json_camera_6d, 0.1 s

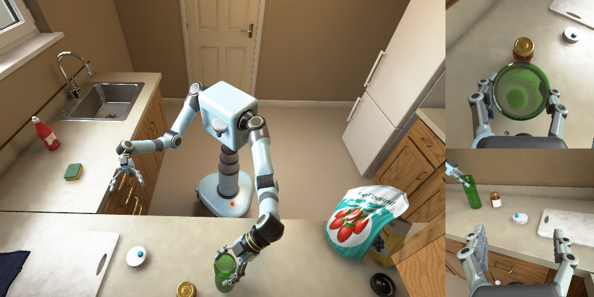R -421 176 1009, 29 77 -57, -96 20 -22, 104. L -3 404 759, -64 72 28, -44 -64 63, 73. Camera 973, 1 -71 -71
{"right": {"position": [-0.421, 0.176, 1.009], "rotation": [0.058, -0.609, -0.791, -0.955, 0.196, -0.221], "gripper": 0.104}, "left": {"position": [-0.003, 0.404, 0.759], "rotation": [-0.629, -0.274, -0.728, -0.443, -0.642, 0.625], "gripper": 0.073}}

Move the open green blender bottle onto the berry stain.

{"right": {"position": [-0.421, 0.176, 1.009], "rotation": [0.058, -0.609, -0.791, -0.955, 0.196, -0.221], "gripper": 0.104}, "left": {"position": [-0.004, 0.404, 0.759], "rotation": [-0.629, -0.275, -0.727, -0.443, -0.642, 0.625], "gripper": 0.099}}
